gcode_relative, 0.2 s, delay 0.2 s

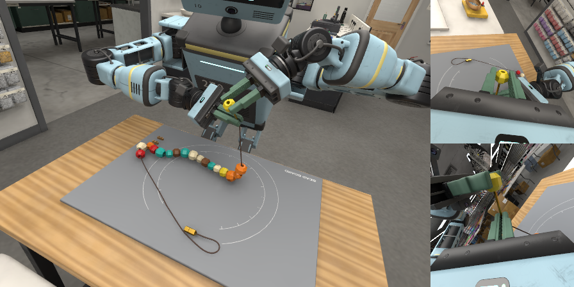R 455 167 201, 28 96 1, 74 -21 -64, 4. L 497 158 259, 56 -57 -60, -55 -80 25, 26. Base. Camera 961 307 475, -78 -29 -56, -42 90 11

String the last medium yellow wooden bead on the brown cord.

T1 G91 G1 X0.0 Y0.0 Z0.0 A0.0 B0.0 C0.0 S0.1
T2 G91 G1 X-2.7 Y0.9 Z-4.2 A0.0 B0.0 C0.0 S39.2
